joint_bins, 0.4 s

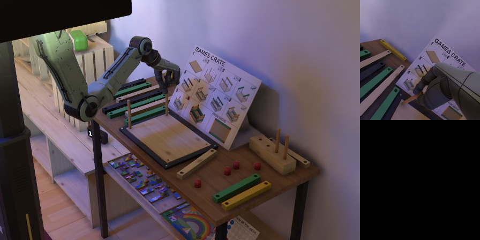R joints -15 11 106 -11 -81 13, 628 121 144, 0 -3 -100, 100 -2 0, 0, tips 10 47 148, 31 62 151, 8 53 84, -13 50 74. Torso joints 745. Base. Camera -604 -1616 1289, 51 68 -52, 80 -60 0

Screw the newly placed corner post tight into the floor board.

128 128 128 128 128 128 0 130 126 128 126 130 128 128 128 128 128 128 128 128 128 128 128
